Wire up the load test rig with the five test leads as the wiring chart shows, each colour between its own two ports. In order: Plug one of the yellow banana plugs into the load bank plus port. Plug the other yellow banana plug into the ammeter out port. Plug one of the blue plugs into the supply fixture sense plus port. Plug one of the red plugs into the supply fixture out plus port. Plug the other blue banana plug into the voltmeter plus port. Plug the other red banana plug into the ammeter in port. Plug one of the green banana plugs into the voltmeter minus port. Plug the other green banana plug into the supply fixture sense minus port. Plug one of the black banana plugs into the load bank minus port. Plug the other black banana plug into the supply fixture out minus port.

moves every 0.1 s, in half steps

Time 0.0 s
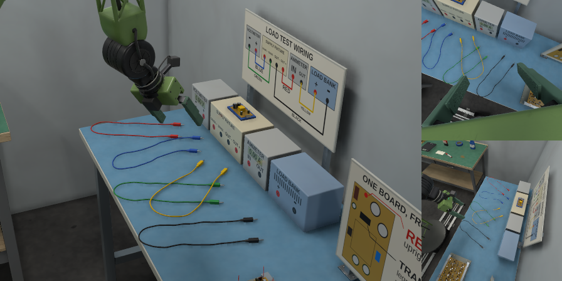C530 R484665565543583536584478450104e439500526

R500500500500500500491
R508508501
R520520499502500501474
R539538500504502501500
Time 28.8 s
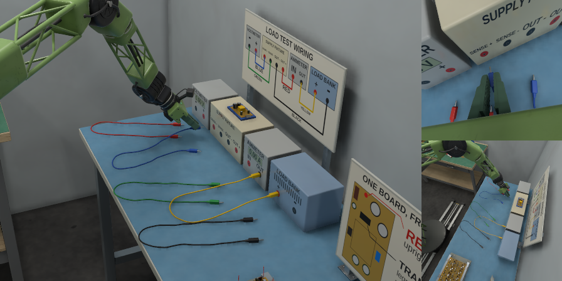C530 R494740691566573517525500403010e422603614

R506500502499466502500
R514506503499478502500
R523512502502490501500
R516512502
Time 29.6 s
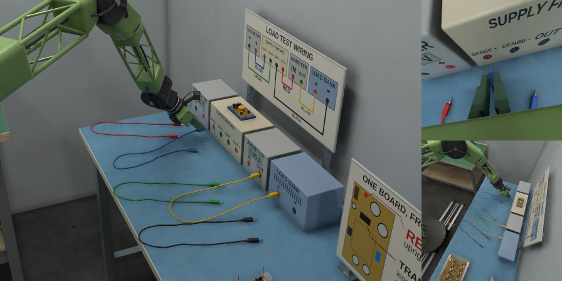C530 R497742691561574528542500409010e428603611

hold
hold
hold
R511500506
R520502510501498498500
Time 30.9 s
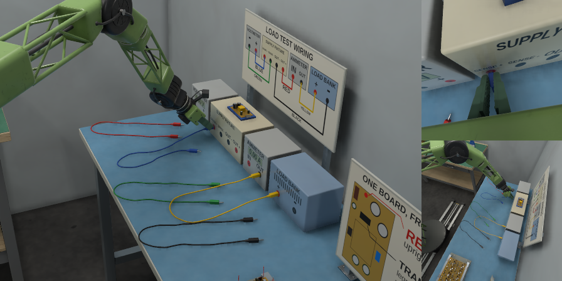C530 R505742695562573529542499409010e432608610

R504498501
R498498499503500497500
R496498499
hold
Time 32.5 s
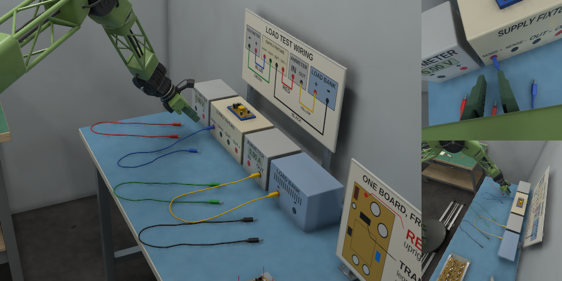C530 R490732694564574520529500404025e420597614

R410510496499536502500
R412516496497534501500
R416520496497532501500
R427520496499528502503
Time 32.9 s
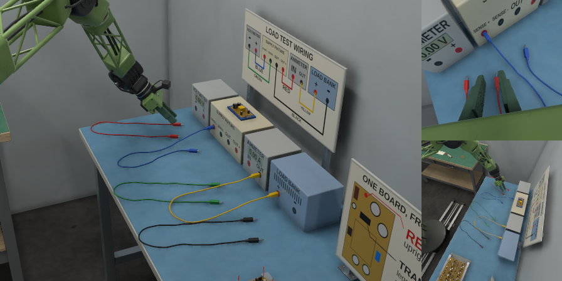C530 R471735693566575502504500400027e406600620

R448516497499522502500
R470508499500512500500
R487504499498504499500
hold
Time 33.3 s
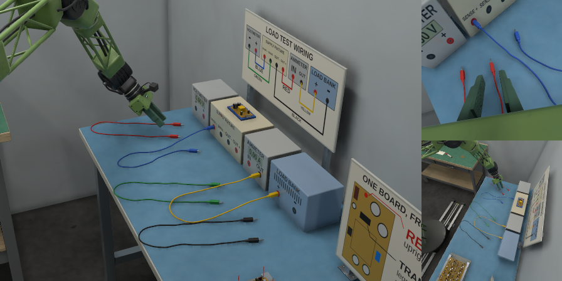C530 R464738693566575496493500400030e400603622

hold
hold
hold
R511512498502500501497
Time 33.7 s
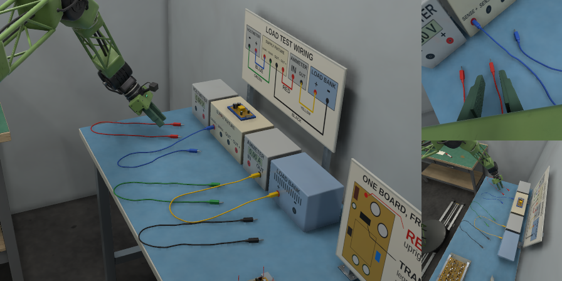C530 R464738693566575495493500400030e400604622

R524526498502500501492
R533536498
R533540498500498500500
R527534497
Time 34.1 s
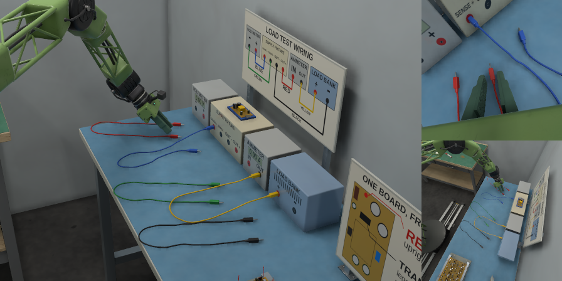C530 R471746692565576496494500400022e405610622

R520526499
R515522499
R513520499
R509512499
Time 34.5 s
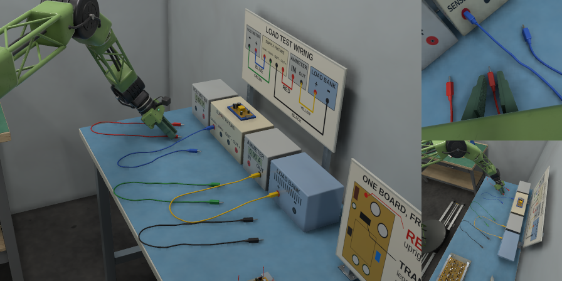C530 R474750692565576496494500400022e408616622

hold
hold
R500500500500500500478
hold
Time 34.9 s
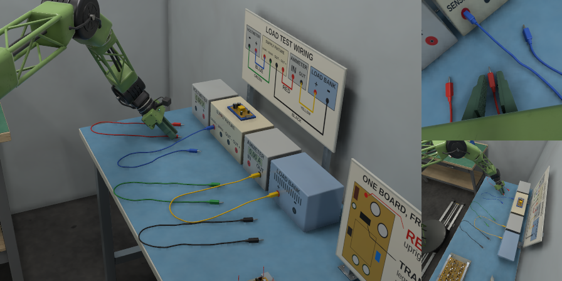C530 R474750692565575496494500400017e408616622

hold
hold
hold
hold
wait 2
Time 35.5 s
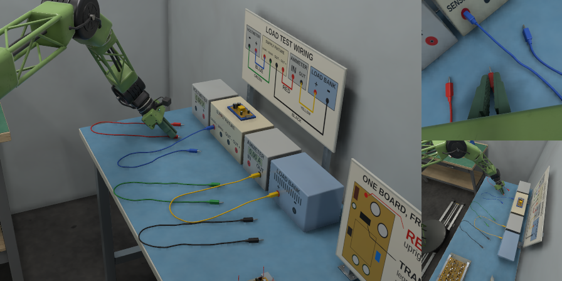C530 R474750692565575496494500400010e408616622

R497480501
R499458497
R510436485500498500500
R527428468500492500500
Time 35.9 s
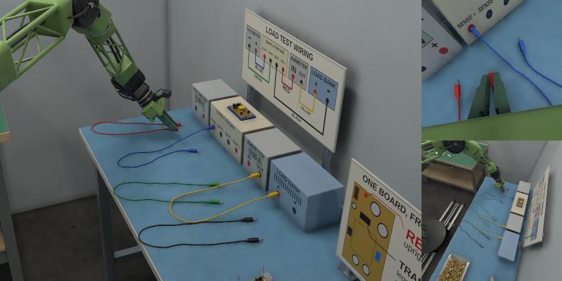C530 R475742691566575497495500400010e408608620

R549442450500484500500
R563466436500476500500
R572484429499472502500
R572488429499472502500
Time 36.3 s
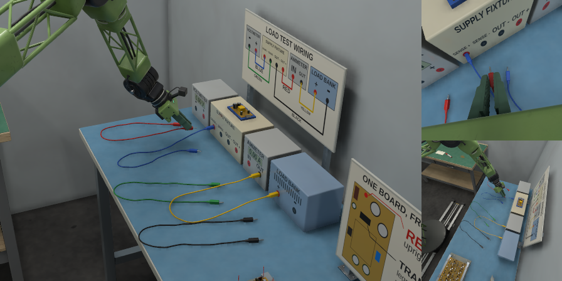C530 R490733676565575510514500401010e420591612

R569496432500472500500
R564506434500474500500
R562508438500474500500
R561510440500474500500
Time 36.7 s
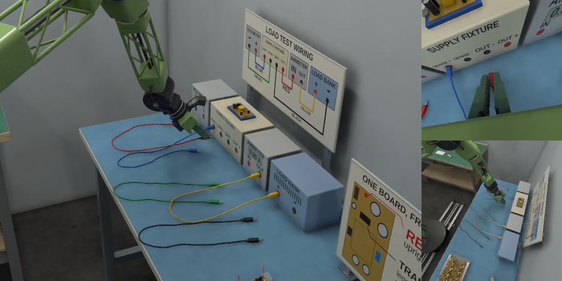C530 R504734661562575522534500406010e435584602

R557518447500480500500
R551526457500488500500
R541532471500492500500
R532534484
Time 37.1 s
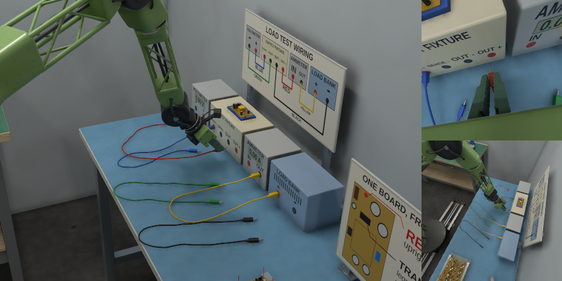C530 R514740653559576528542500409010e447586595

R522524493
R508510497
hold
hold
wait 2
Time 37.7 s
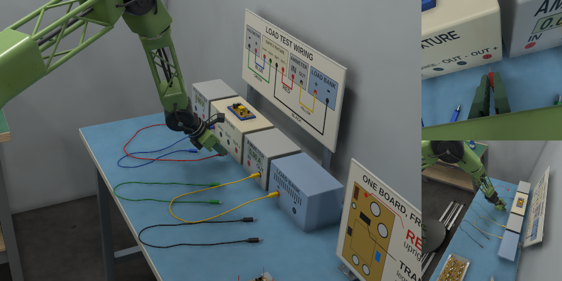C530 R516742652559575528542500409010e450590595

R509498505501500498500
R520498510
R522500509
R519500507
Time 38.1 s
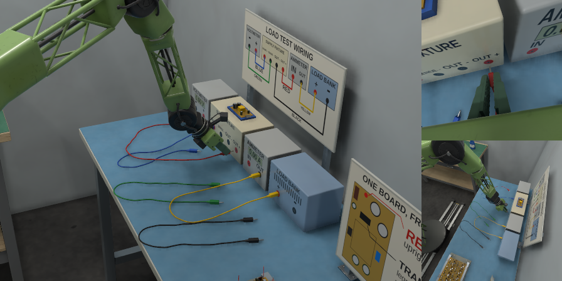C530 R519742654560575528542500409010e451591594

R518498509501500498500
R522498510501500496500
R525500512501500496500
R527500513
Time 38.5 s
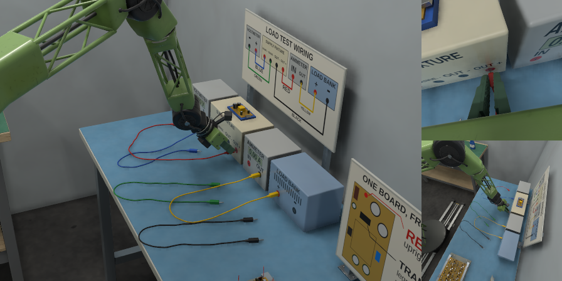C530 R523742656561574528543500409010e452593594

R522498509499500502500
R515498506499500504500
R506498502
R498498499503500497500
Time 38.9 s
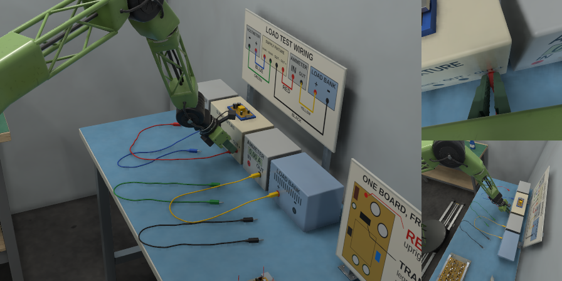C530 R524742656558576527543500410010e453593593

hold
R499498497
hold
hold
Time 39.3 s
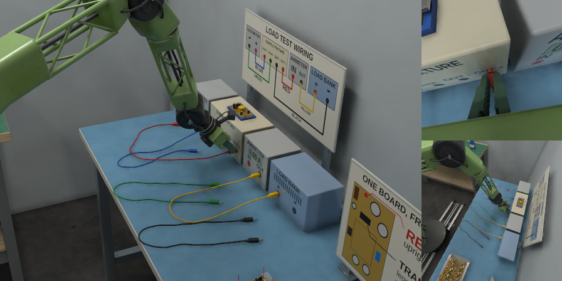C530 R524742656559575529543501410010e453593593

R499498497500502500512
hold
hold
hold
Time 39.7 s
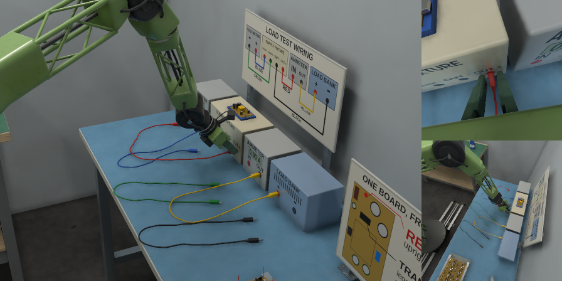C530 R524741656559575528542501409022e453593593

R496492499
R491474496
R473460503498504499500
R448460512498514499500
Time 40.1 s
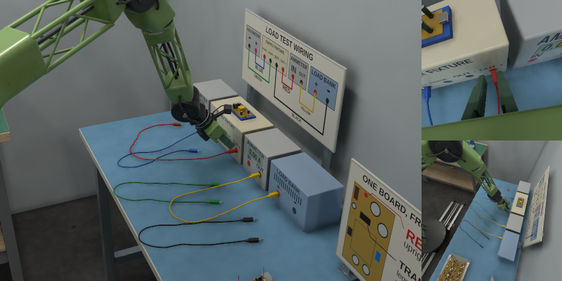C530 R520735656560575526540500408022e451587594

R425472523500522500503
R414484529500530500500
R410498530498534499505
R409512532498536499500
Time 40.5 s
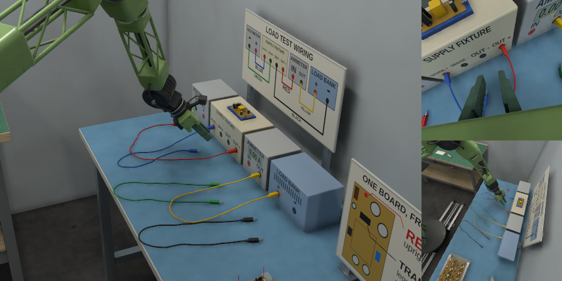C530 R501733662565575512518500402027e435584603

R410518530501536498500
R413520531501534498500
R426518525498528499503
R447514516498520499500
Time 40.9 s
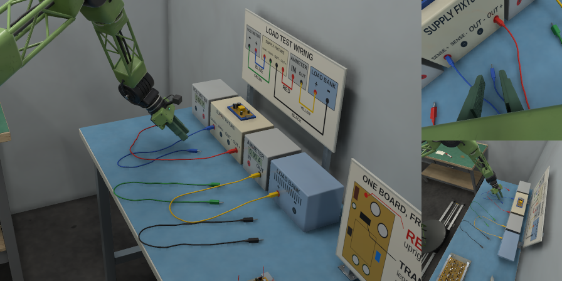C530 R484737668566575497495500400030e419591613

R471508508500512500500
R488502504
hold
hold
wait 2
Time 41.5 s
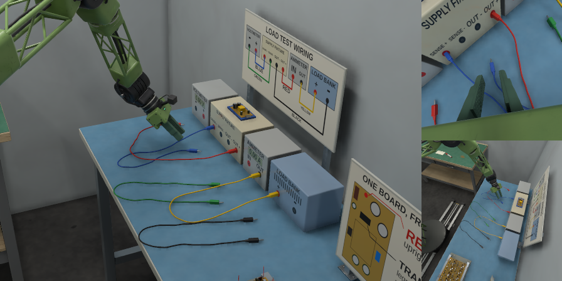C530 R481737669566575494491500400030e416593614

R511514500500502500497
R524526498500502500492
R534538496
R534540496
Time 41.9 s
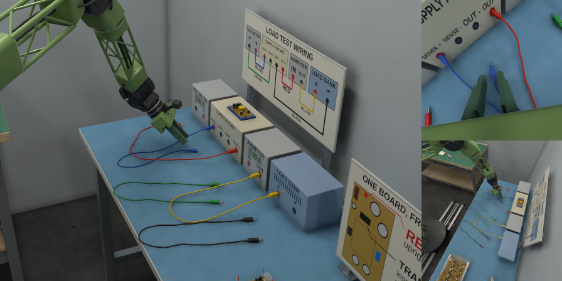C530 R485741669566575494490500400022e419598614

R527534497500500500500
R520528497
R518520498
R513520499
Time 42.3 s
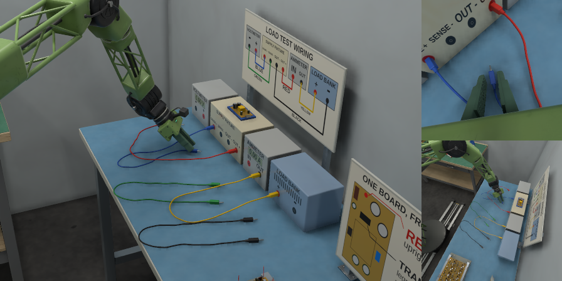C530 R491749668566575493490500400022e423605614

R507514498
hold
hold
R499500502500500500478
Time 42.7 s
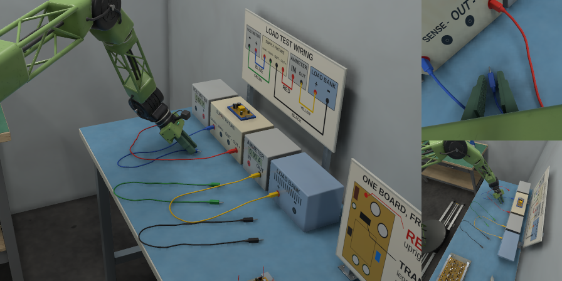C530 R492750668566575493490500400022e424607614

hold
hold
hold
hold
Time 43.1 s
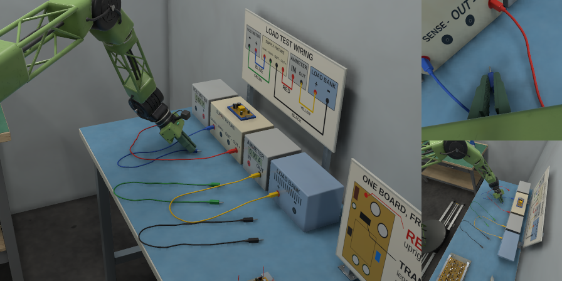C530 R492750668566575493490500400010e423607614

hold
R500482500
R497462501
R493442512500498500500
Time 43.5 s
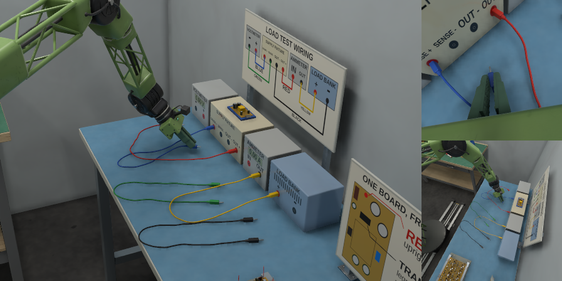C530 R491745668566575494491500400010e423603614

R492434527500496500500
R493442547500484500500
R494460562500472500500
R494478573500468500500
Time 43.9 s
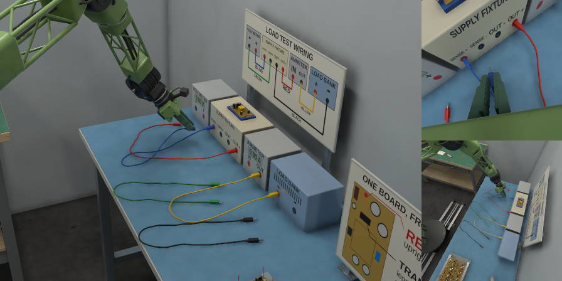C530 R490734680566575503505500400010e420595613

R492488576500468500500
R492496578500468500500
R490504577502466501500
R491510576502466501500
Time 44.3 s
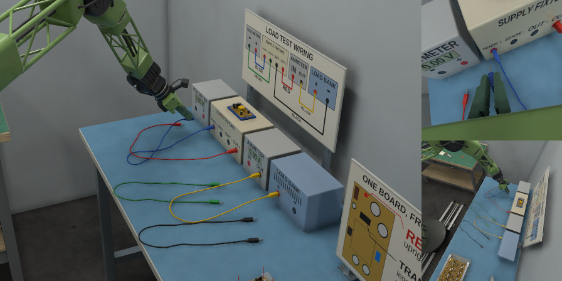C530 R488733697563575519529499404010e418598615

R492516572502470501500
R498526561502478501500
R502532550502488501500
R505532536
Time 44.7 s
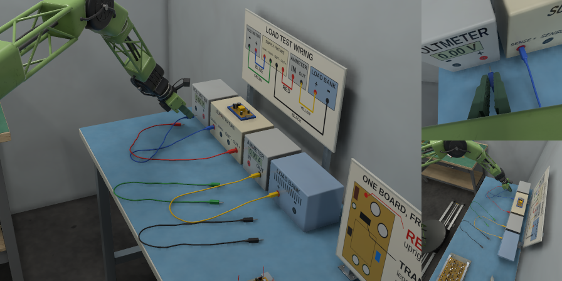C530 R488739709560575527542500409010e419607616

R506530524
R504518512
hold
hold
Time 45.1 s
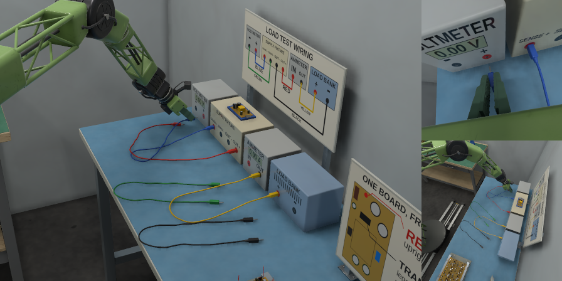C530 R488742711560575528542500409010e419614617

hold
hold
R511500506499498497500
R519500512500498496500
R521502512
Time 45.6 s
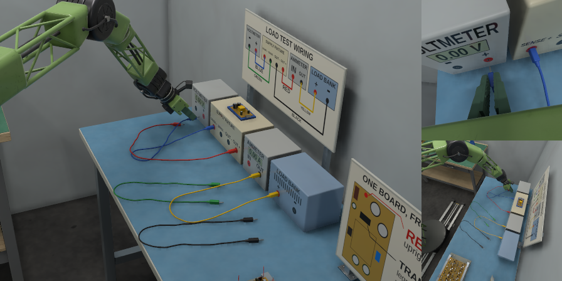C530 R490742713561574528543499410010e419616617

R518500509
R520500510503500499500
R522500510
R524500511501500496500
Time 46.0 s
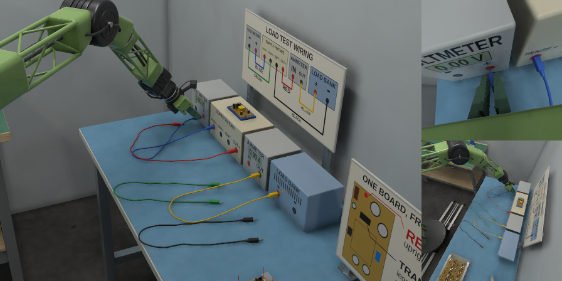C530 R494742715561574529543500410010e421619617

R529500513
R524498511500500500500
R518500509499498504500
R505500504501498503500
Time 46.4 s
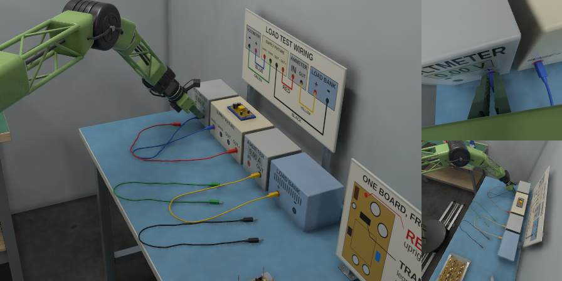C530 R496742716560575527542499409010e422621616

R499500502
R498500499
hold
hold
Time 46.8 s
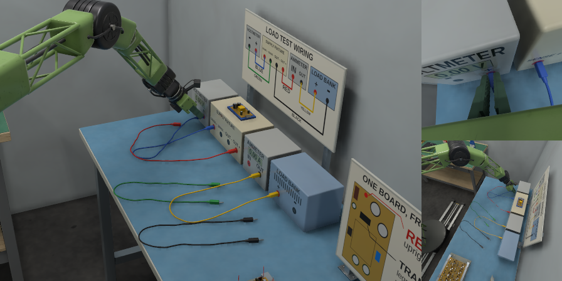C530 R496742716560575529543500410010e423620616

R501500498500502500512
hold
R498500499
hold
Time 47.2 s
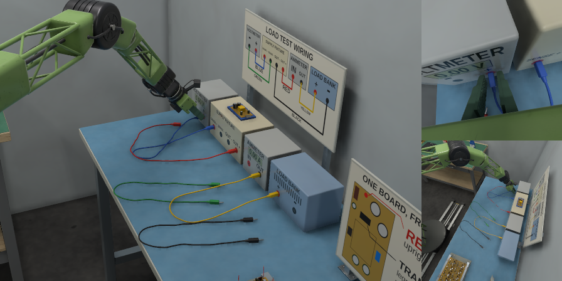C530 R496742715560575528542500409022e422620616

R498498499
R496484499
R489470496
R469464497500506500500
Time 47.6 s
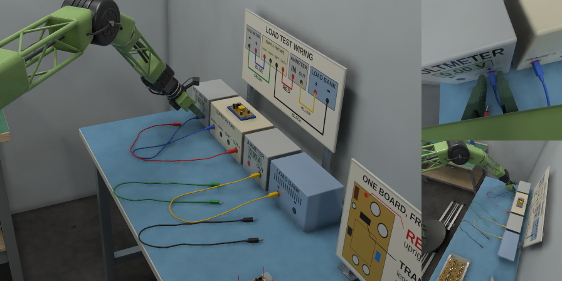C530 R495739715560575528542500409022e422617616

R449470498498514499503
R438488500498522499500
R435500501500530500503
R435508501500534500500
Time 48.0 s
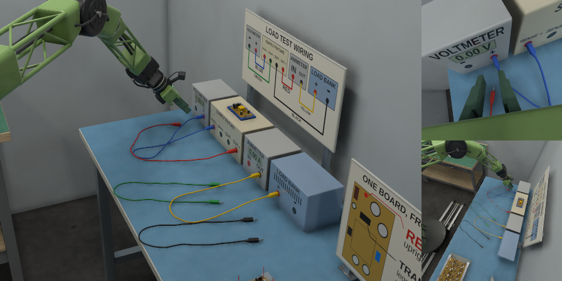C530 R483735715564575518528500404027e412614620

R435508501500532500500
R436510499500530500500
R443510498498530499503
R455506500498522499500
